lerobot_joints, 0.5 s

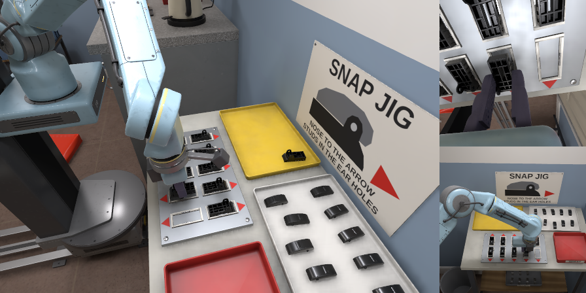R joints 36 58 -34 83 29 58 78, 417 -492 42, 9 0 -100, 0 -100 0, 21. Torso joints 517. Camera 431 -811 442, 16 72 -68, 97 -23 -2
{"j1.pos": 36.0, "j2.pos": 58.0, "j3.pos": -34.0, "j4.pos": 83.4, "j5.pos": 29.2, "j6.pos": 58.3, "j7.pos": 78.1, "grip.pos": 29, "t1.pos": 517.3}

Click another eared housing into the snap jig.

{"j1.pos": 35.9, "j2.pos": 59.1, "j3.pos": -33.9, "j4.pos": 83.5, "j5.pos": 30.2, "j6.pos": 56.9, "j7.pos": 78.3, "grip.pos": 0, "t1.pos": 517.3}
